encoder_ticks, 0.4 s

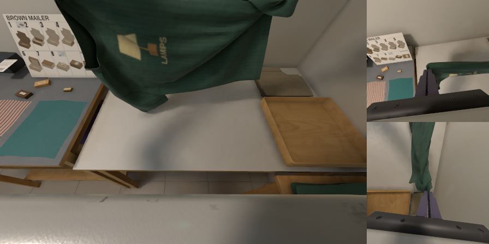R joints 117 42 -75 77 -94 102 -56, 581 -284 1293, 49 2 -87, 87 1 49, 4. L joints 127 44 -92 76 -86 96 31, 581 306 1292, 48 0 -88, 0 -100 0, 2. Torso joints 401. Base. Head 0 56. Camera 141 0 1357, 56 0 -83, 0 -100 0
3374,2530,1199,2927,976,3209,1406,4,3491,2551,1007,2907,1074,3137,2405,2,401,0,0,2048,2049,2686

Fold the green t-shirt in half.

3337,2583,1235,3012,997,3133,1436,0,3490,2552,1007,2891,1070,3136,2389,0,401,0,0,2048,2050,2685
